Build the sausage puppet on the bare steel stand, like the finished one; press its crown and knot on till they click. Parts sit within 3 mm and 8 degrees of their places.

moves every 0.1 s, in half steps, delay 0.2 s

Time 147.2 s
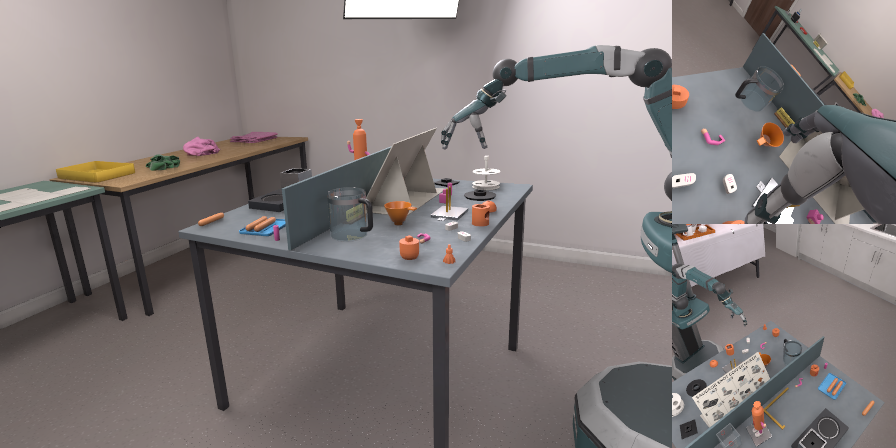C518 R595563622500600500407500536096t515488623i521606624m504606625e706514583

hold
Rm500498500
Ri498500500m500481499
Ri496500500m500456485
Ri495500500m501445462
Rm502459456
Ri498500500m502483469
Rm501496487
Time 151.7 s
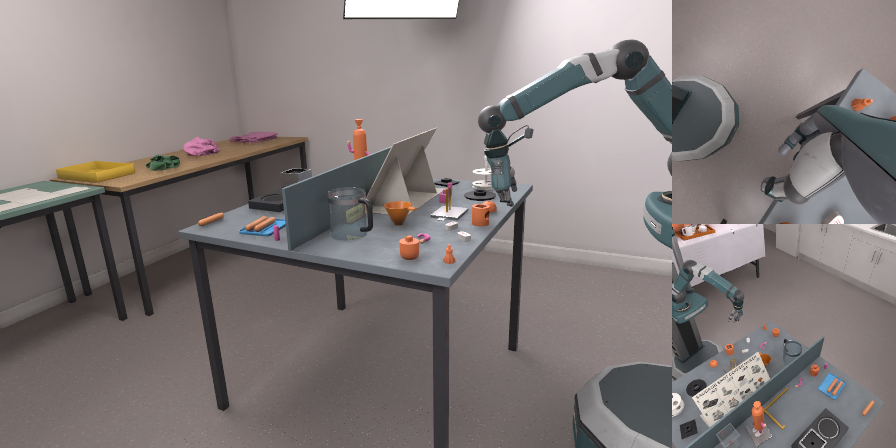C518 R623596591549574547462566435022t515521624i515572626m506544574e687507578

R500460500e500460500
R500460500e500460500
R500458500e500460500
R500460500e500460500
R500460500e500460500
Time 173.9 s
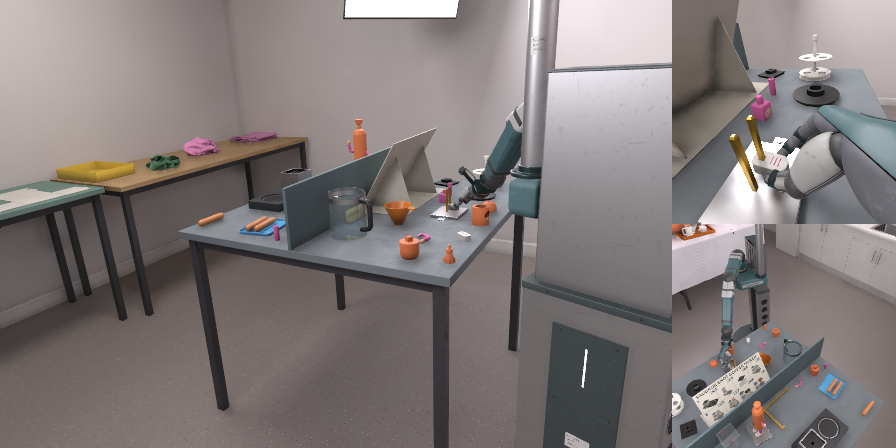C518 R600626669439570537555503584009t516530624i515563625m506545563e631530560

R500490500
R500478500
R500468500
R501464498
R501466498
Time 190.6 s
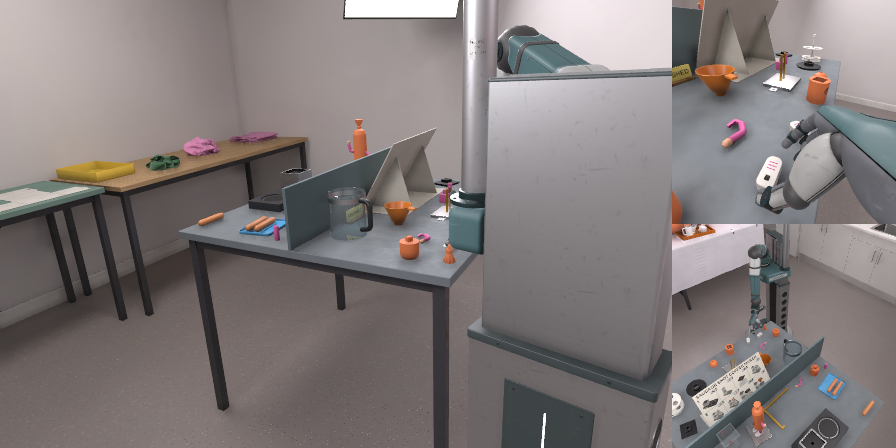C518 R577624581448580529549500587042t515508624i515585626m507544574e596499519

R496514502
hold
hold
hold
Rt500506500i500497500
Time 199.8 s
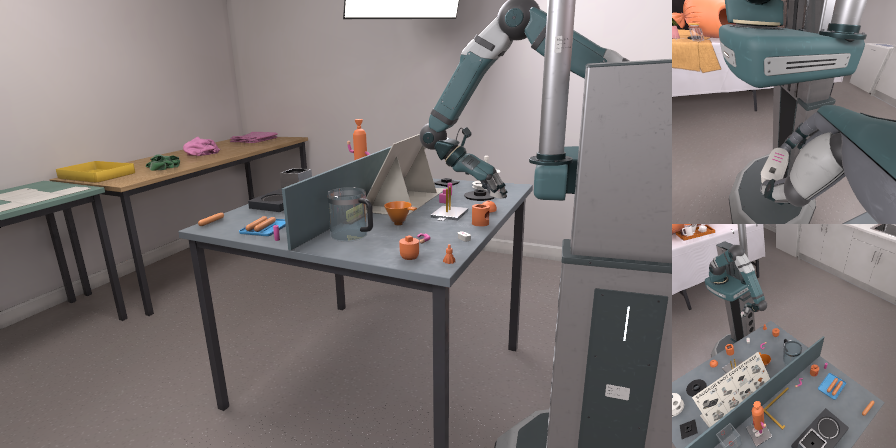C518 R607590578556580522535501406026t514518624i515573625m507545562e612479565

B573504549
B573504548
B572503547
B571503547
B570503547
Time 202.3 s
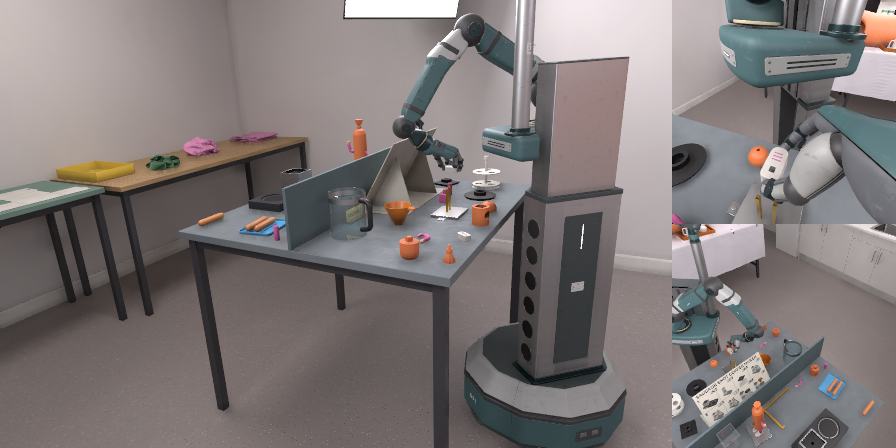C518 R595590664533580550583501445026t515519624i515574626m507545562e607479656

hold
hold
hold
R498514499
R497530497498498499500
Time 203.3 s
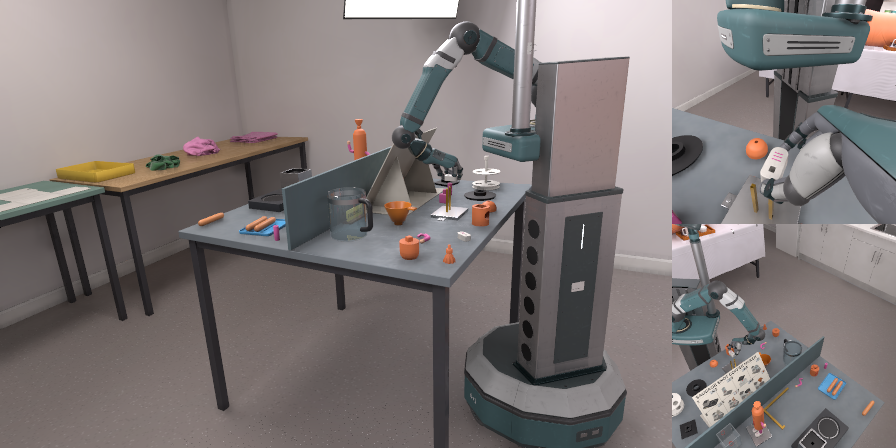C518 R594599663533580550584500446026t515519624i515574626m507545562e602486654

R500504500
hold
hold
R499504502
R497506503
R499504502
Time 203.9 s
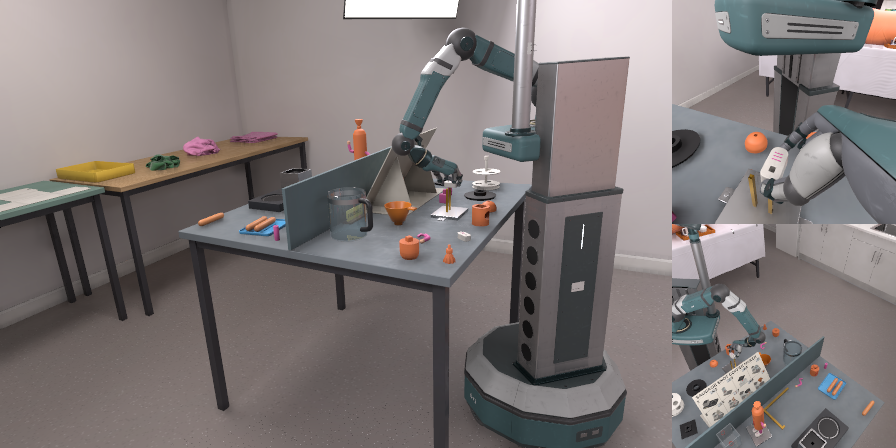C518 R594603663533580550584499446026t515519624i515574626m507545562e600489654

R500502500
hold
hold
R500504500
R500510500498500499500
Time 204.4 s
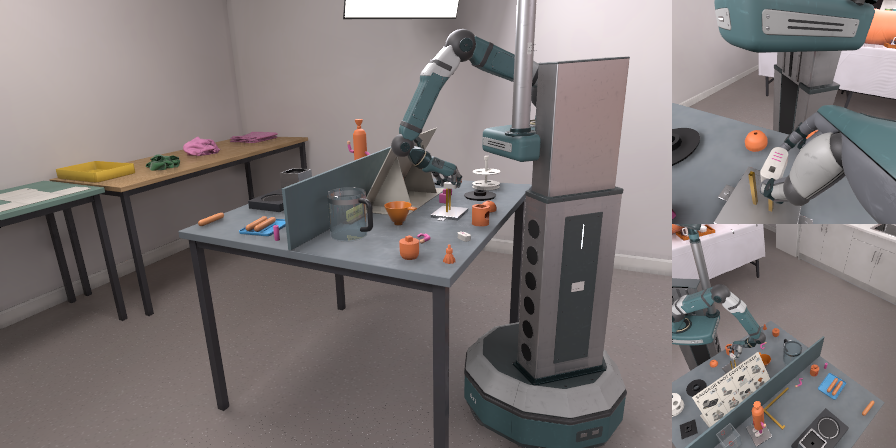C518 R594604663533580550584499446026t515519624i515574626m507545562e600490654

R502514501
R502518501
R502528501
R503538500
R501542498
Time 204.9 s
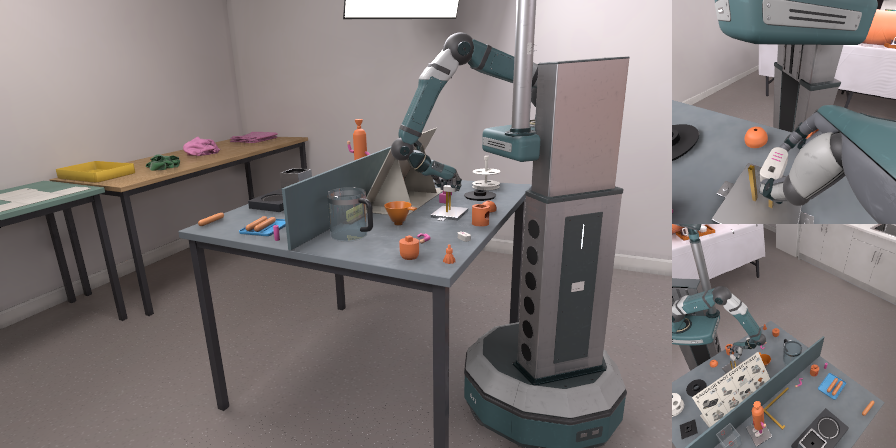C518 R593608663533580550584499446026t516518624i515573626m507545562e598493654

R502544501
R502544501
R502542501
R501540498
R503534500t500521495i502481495
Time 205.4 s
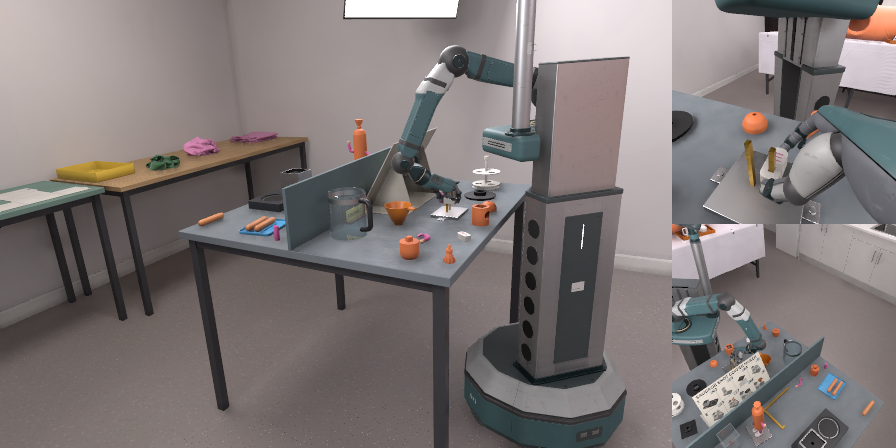C518 R593619663533580550584499446026t516518624i515573626m507545562e594502654

R502526501
R502518501
hold
hold
hold
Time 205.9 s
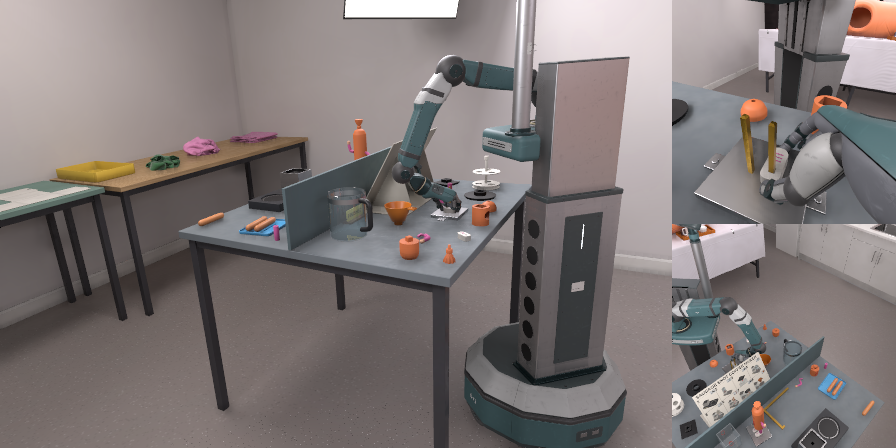C518 R594627663533580550584499446026t515518624i515573625m507545562e592509654

Rt500511498i501491498
Rt500501500i500500501
Rt500498500i500502500
Rt500496500i500504500
Rt500494500i500507499m500499503
Rm500499506
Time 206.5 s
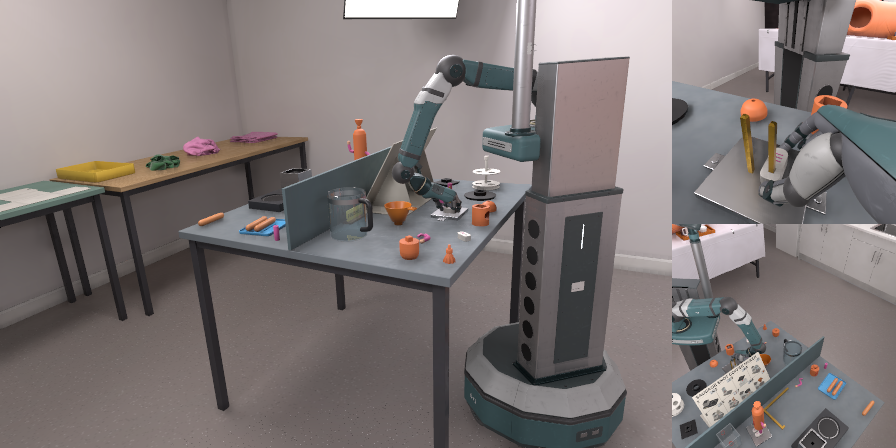C518 R594627663533580550584499446030t515516624i515575626m507545562e592509654

Rt500498500
Rt500501500i500501500m500500506
Rm500500506
Rm500500505
hold
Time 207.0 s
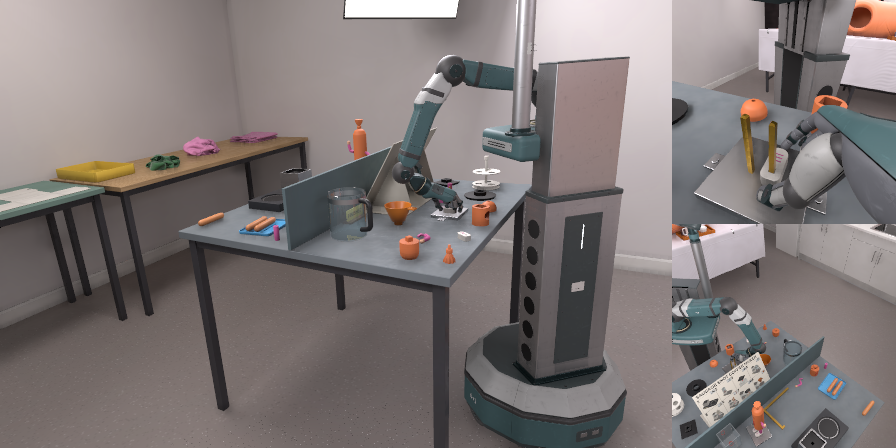C518 R594627663533580550584499446036t515512624i515581625m507544570e592509654

Rm500500502
hold
R497492495500498500500t500496500i500504500
R490476484500494500500
R486456480500494500500
R486442480500494500500
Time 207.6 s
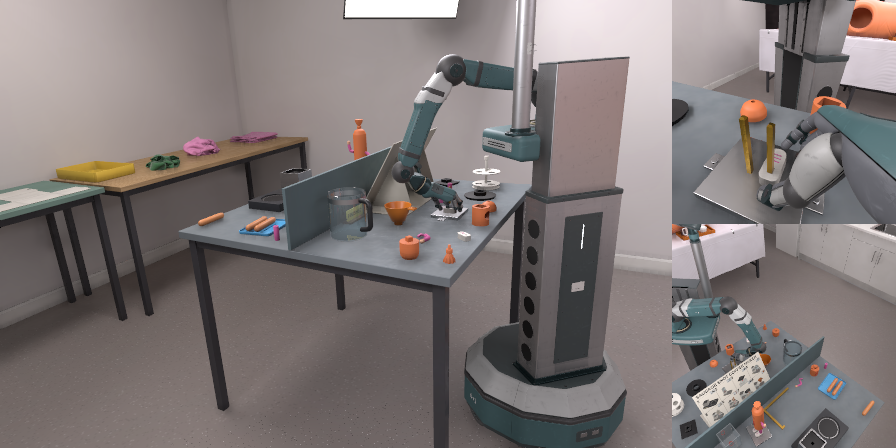C518 R593625662533580550585499447038t515511624i515583625m507544574e592508653

R485428487
R486410495
R487400499
R489396501
R489396501501502498500
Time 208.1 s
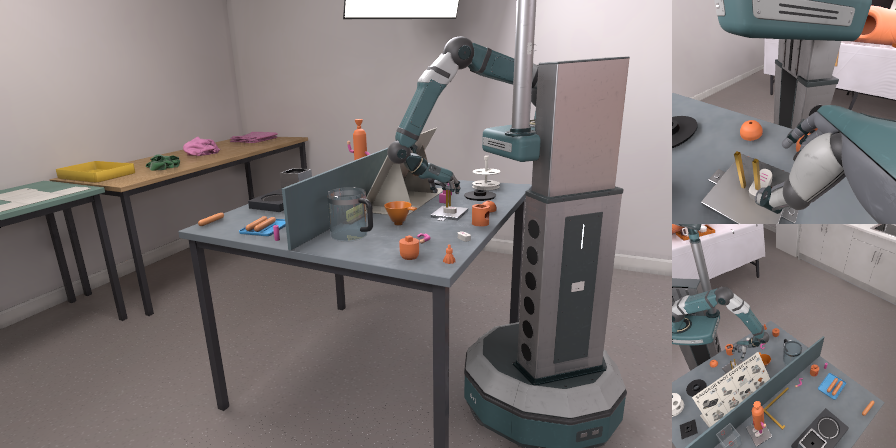C518 R589605658530580551587499450041t515509624i515585625m507544574e597496651

R489396504
R499406520501508498500
R517418544501516498500
R534442567501522498500
R545472582501528498500
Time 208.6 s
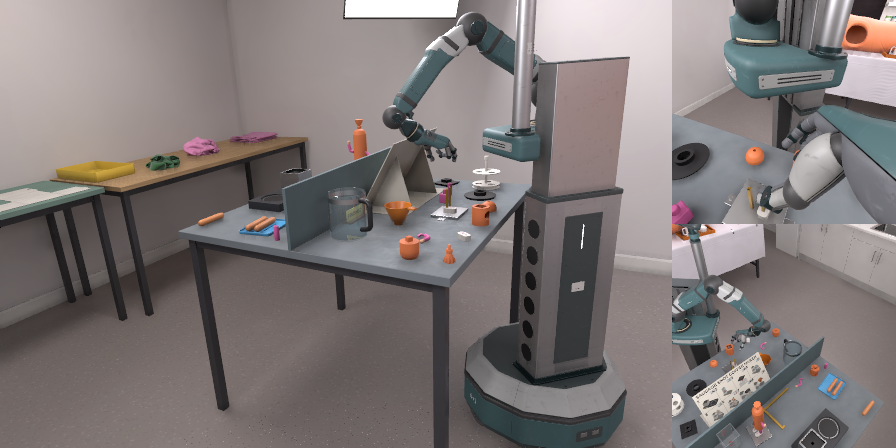C518 R587578661532580550584499447041t515509624i515585625m507544574e608479654

R551490587501532498500
R553498589501534498500
R556500588501536498500
R554500587501538498500
R554500587501540498500
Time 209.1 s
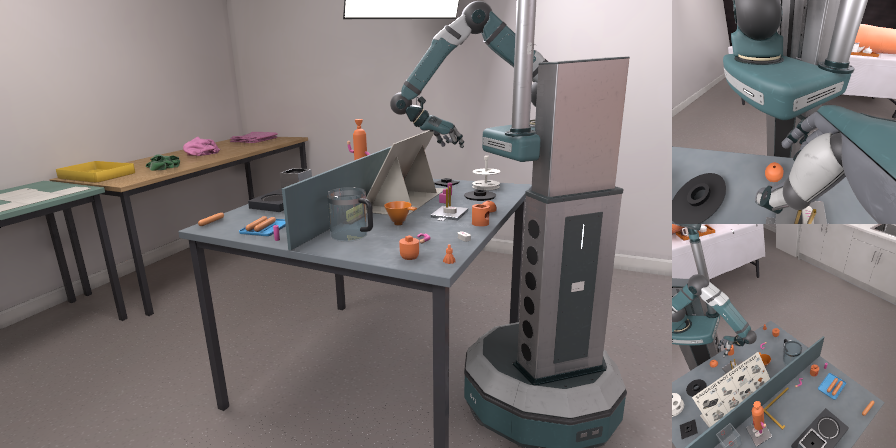C518 R601572685546580539565499424041t515509624i515585625m507544574e616469671

R554500587501540498500
R554502587501540498500
R553502589501540498500
R553500589503540500500
R554500587503540500500
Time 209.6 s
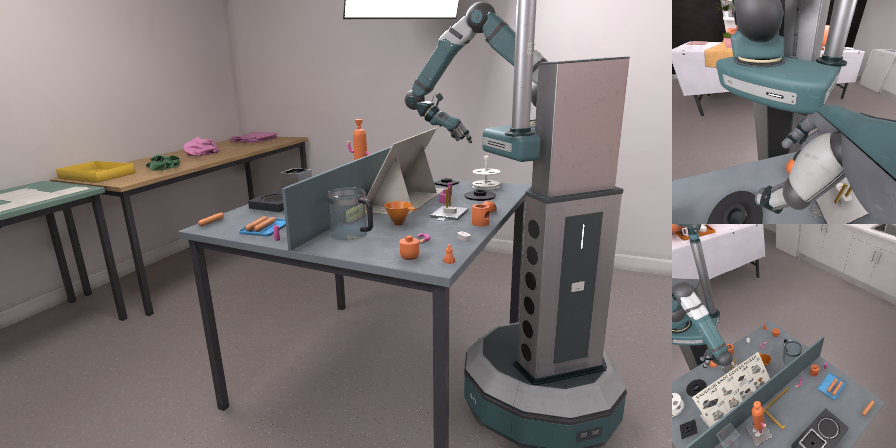C518 R617572709558579518532498405041t515509624i515585625m507544574e625468691

R562500581501538498500
R571502570501538498500
R583502548503536497500
R594500521501536498500
R599498496501534498500
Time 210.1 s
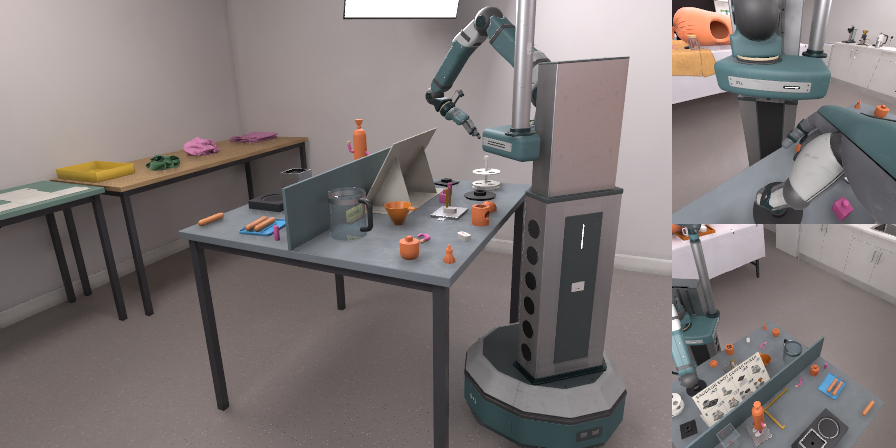C518 R636572730561579496495499400041t515509624i515585625m507544574e638470709

R600500483501534498500
R599500478500534497500
R598500476500538497500
R599500478500540497500
R602500478500544500500
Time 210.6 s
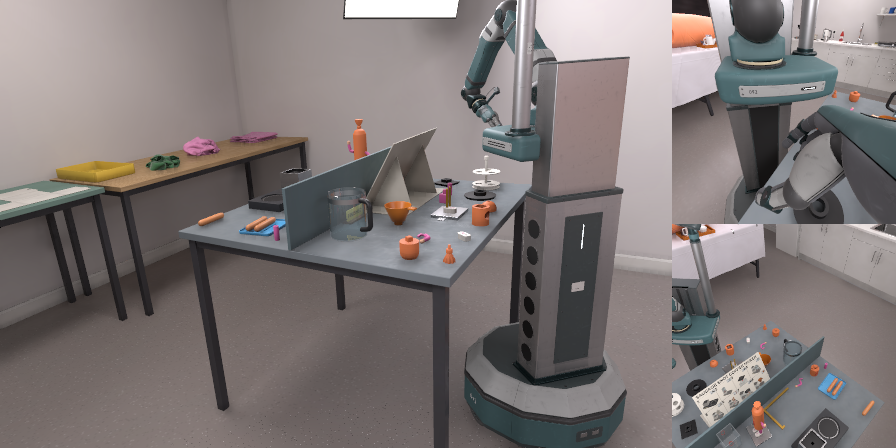C518 R664572727557578476461500408041t515509624i515585625m507544574e656466713

R602500478498546499500
R601500479500548497500
R599504478500548497500
R598512476500548497500
R585534479500542497500
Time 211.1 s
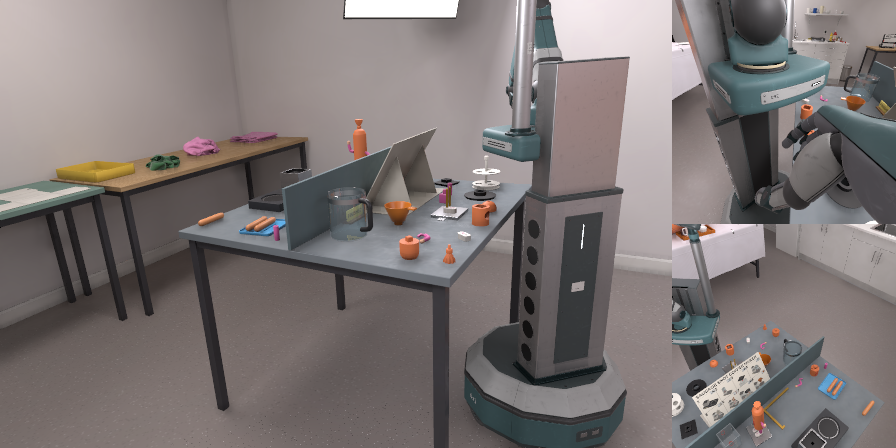C518 R692572720542578453426500433041t515509624i515585625m507544574e679463713

R562562480498532499500
R534586482498518499500
R508598485
R492602488501500498500
R489602488
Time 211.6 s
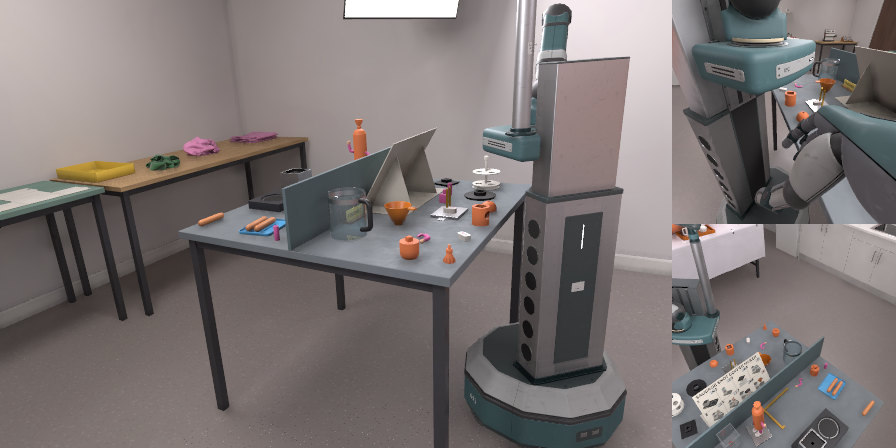C518 R709588714526577442409499459041t515509624i515585625m507544574e700472716

R491588489
R494564492
R497538495
R497516497
hold
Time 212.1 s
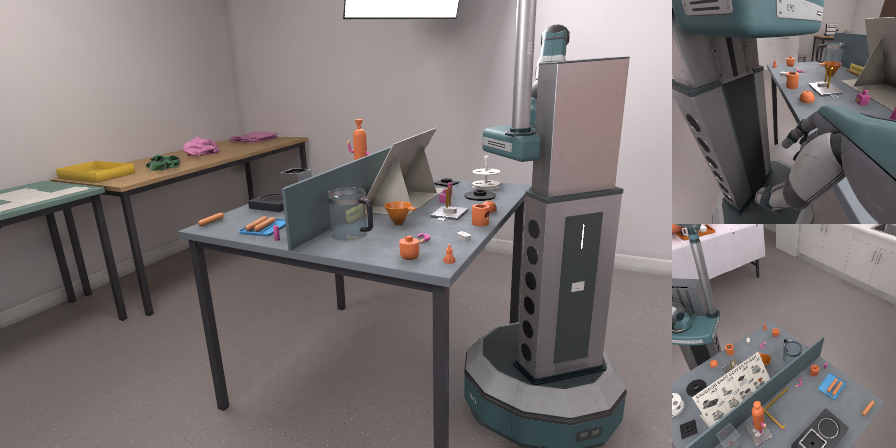C518 R707610711527577442409500458041t515509624i515585625m507544574e705488728

R500498500500500500500
hold
hold
B499500502
B495500507
B488500517
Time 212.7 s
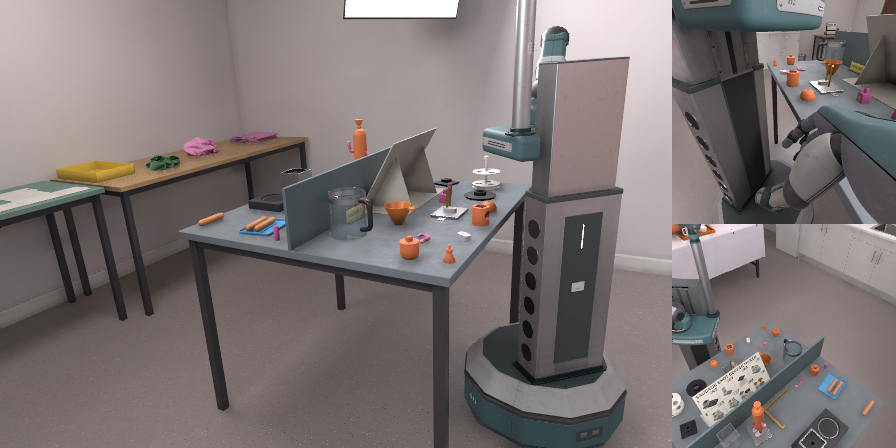C518 R707611711527577442409500458041t515509624i515585625m507544574e705490729

B482499530
B476499543
B471498551
R500500500 B466497561
R498500499 B461496568
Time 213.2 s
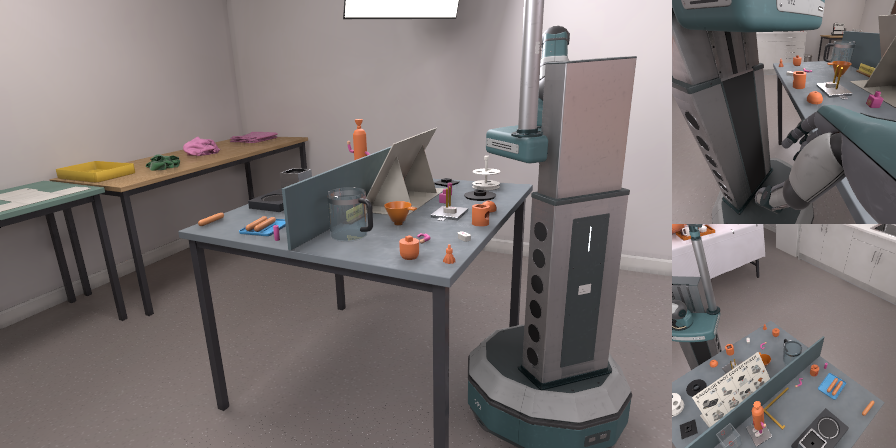C518 R705611705530577443411500454041t515509624i515585625m507544574e703490723

B456496572
B453495576
B449494580
B446494581
B444494580
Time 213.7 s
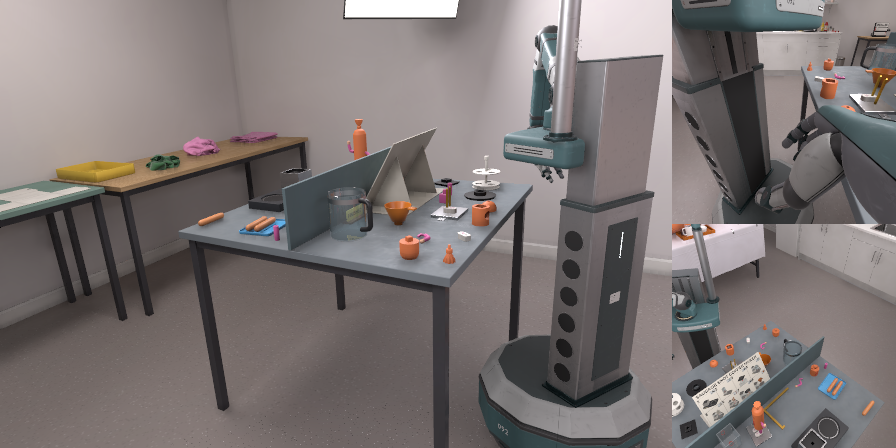C518 R697611689542577452425500434041t515509624i515585625m507544574e691490706

B443493582
B442493582
B442493579
B443493577
B444494575
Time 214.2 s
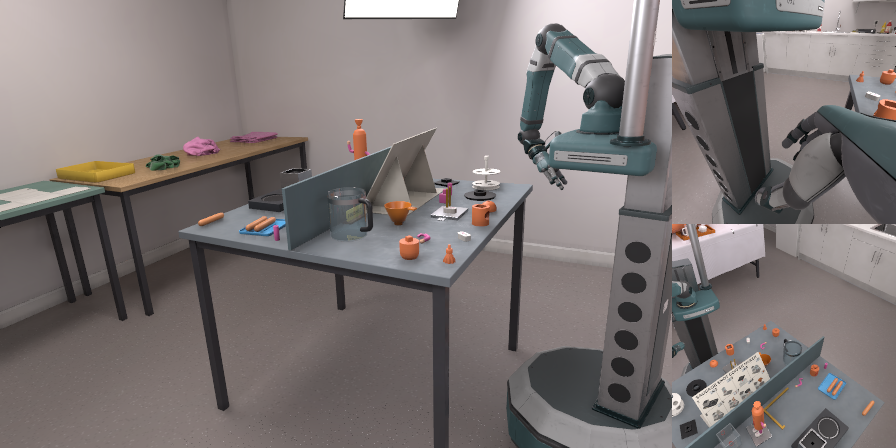C518 R694611664555577467449500414041t515509624i515585625m507544574e682490678

B446494570
B449495567
B452495564
B455495559
B459496552
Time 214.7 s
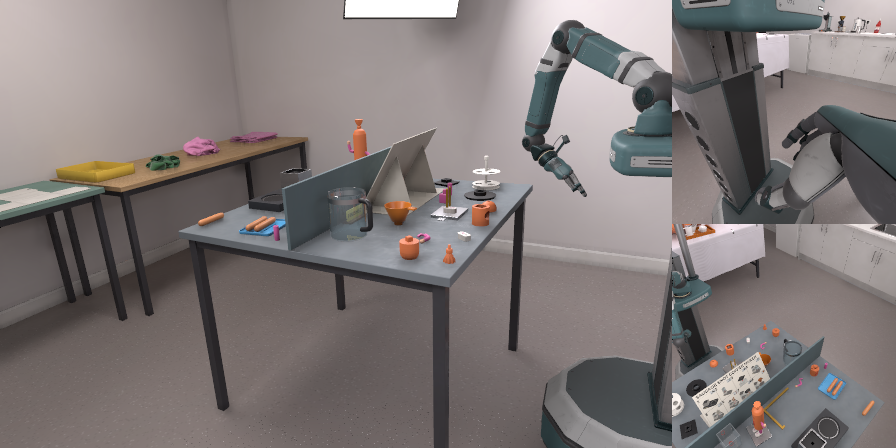C518 R699611640562577485477500403041t515509624i515585625m507544574e683490650

B464497543
B470497536
B475498529
R499500502 B480498519
B486498512
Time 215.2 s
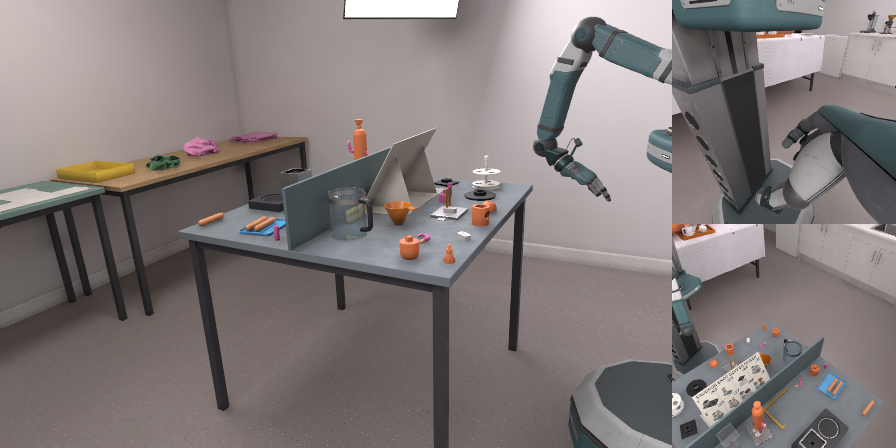C518 R707611624564577499499500400041t515509624i515585625m507544574e689490630

B492498505
B499498501
B507498504
B517499514
B527499527
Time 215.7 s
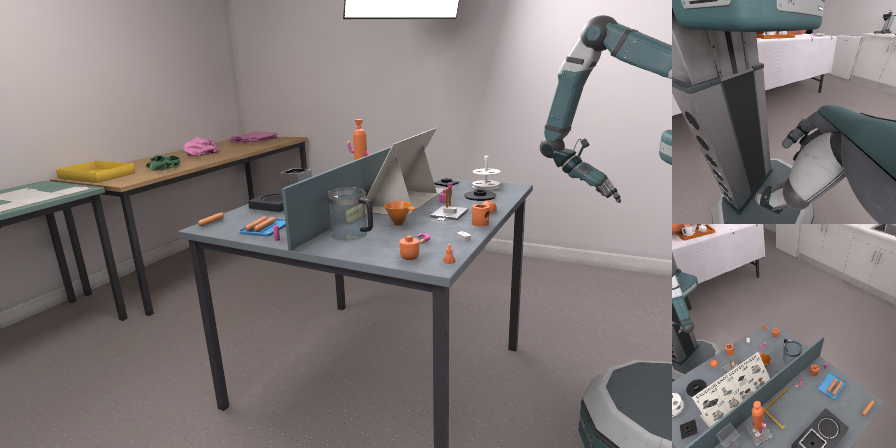C518 R711611620564577502503500400041t515509624i515585625m507544574e693490626

B536500538
B544501545
B551503550
B557504553
B562504553
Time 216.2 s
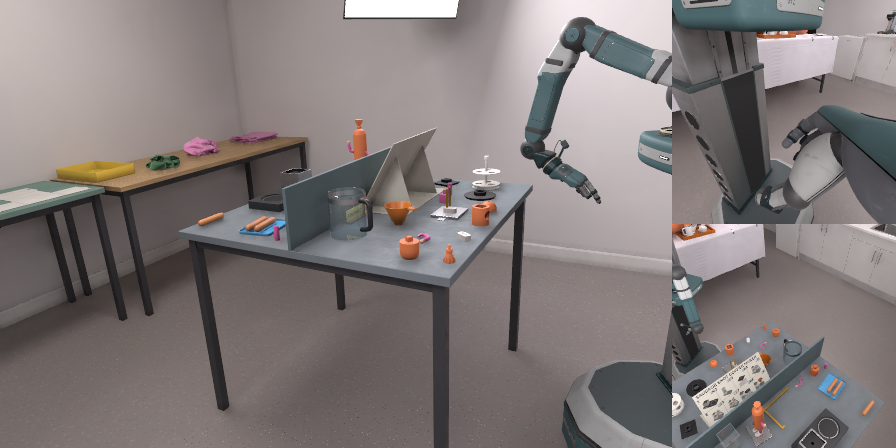C518 R692611621564577506509500400041t515509624i515585625m507544574e674490625

B565505552
B567505553
B567506550
B566505547
B562505542
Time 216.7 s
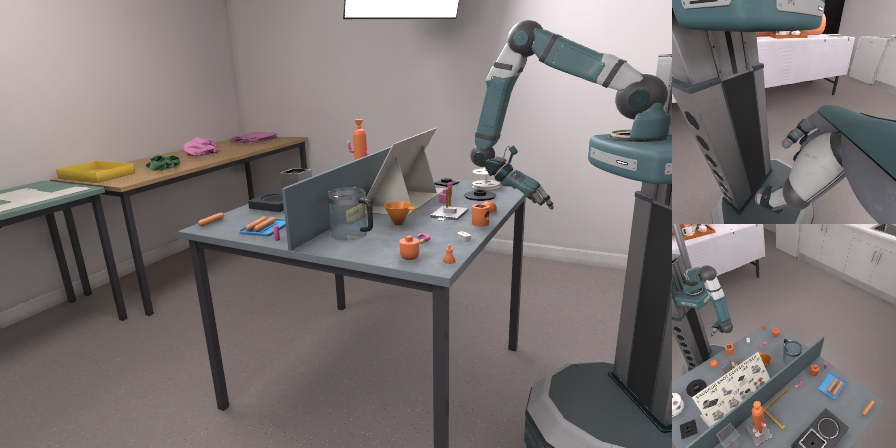C518 R650611613562577517526500403041t515509624i515585625m507544574e632490614

B557505538
B551504533
B544504525
B536503520
B526503513
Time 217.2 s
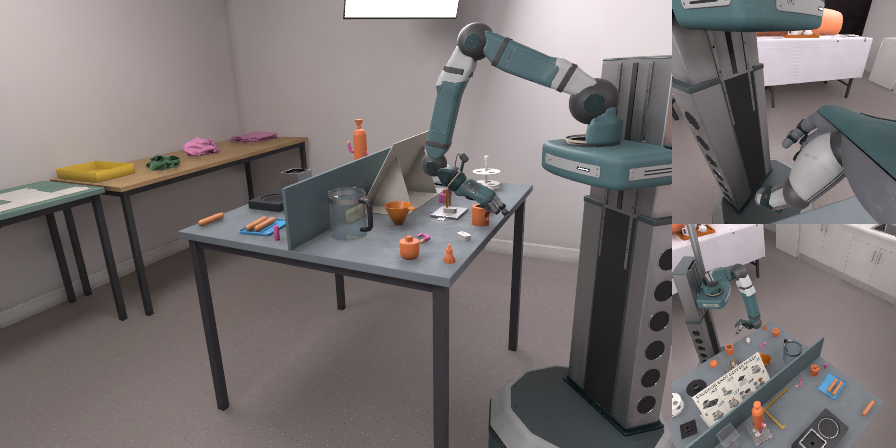C518 R611611598558577527542500409041t515509624i515585625m507544574e593490596

B516503506
B506502501
R503500503
hold
hold
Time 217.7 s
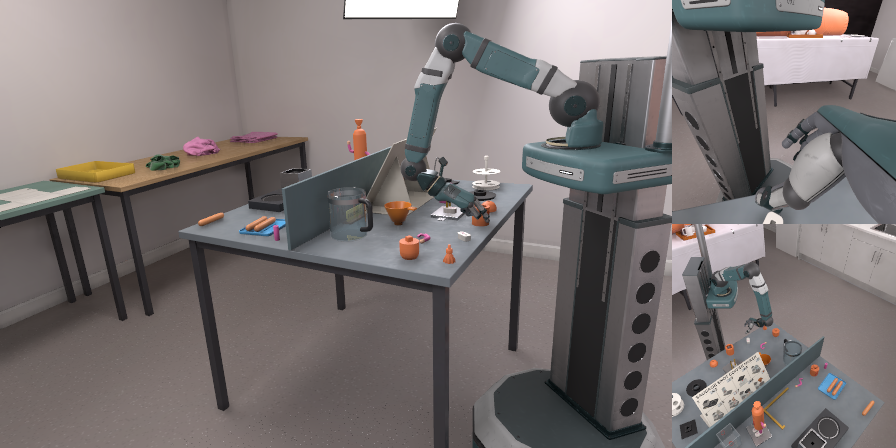C518 R597611592557577530546500411041t515509624i515585625m507544574e579490589

hold
hold
hold
hold
hold
